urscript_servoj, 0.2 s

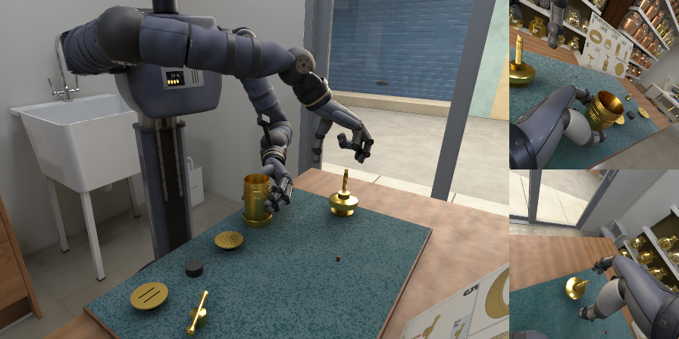R joints 97 3 -105 74 90 -42 18, 572 149 957, 0 0 -100, 55 84 1, 80, tips 15 -1 124, 24 94 126, 6 95 125, -10 40 66, -21 39 60. L joints 8 26 -39 115 14 -33 87, 486 -13 864, 18 -90 -41, -98 -20 0, 51, tips 15 -14 124, 24 -80 126, 6 -80 125, -10 -41 57, -22 -41 53. Torso joints 672. Camera 1012 -408 1214, -74 55 -39, 60 80 -1
servoj([1.7002, 0.0590, -1.8274, 1.2971, 1.5760, -0.7367, 0.3080]) # right
rq_move(42) # right
set_thumb([0.015, -0.001, 0.124]) # right
set_index([0.024, 0.094, 0.126]) # right
set_middle([0.006, 0.095, 0.125]) # right
set_ring([-0.010, 0.040, 0.066]) # right
set_little([-0.021, 0.039, 0.060]) # right
servoj([0.1416, 0.4602, -0.6787, 2.0133, 0.2521, -0.5713, 1.5188]) # left
rq_move(120) # left
set_thumb([0.015, -0.014, 0.124]) # left
set_index([0.024, -0.080, 0.126]) # left
set_middle([0.006, -0.080, 0.125]) # left
set_ring([-0.010, -0.041, 0.057]) # left
set_little([-0.022, -0.041, 0.053]) # left
set_torso([0.672])

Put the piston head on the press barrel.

servoj([1.6240, 0.0107, -1.7510, 1.1587, 1.6920, -0.7680, 0.0031]) # right
set_thumb([0.014, -0.001, 0.124]) # right
set_index([0.025, 0.095, 0.126]) # right
set_little([-0.021, 0.039, 0.059]) # right
servoj([0.1400, 0.4604, -0.6779, 2.0152, 0.2512, -0.5722, 1.5193]) # left
rq_move(160) # left
set_thumb([0.017, -0.044, 0.118]) # left
set_index([0.022, -0.063, 0.123]) # left
set_middle([0.005, -0.065, 0.122]) # left
set_little([-0.022, -0.042, 0.051]) # left
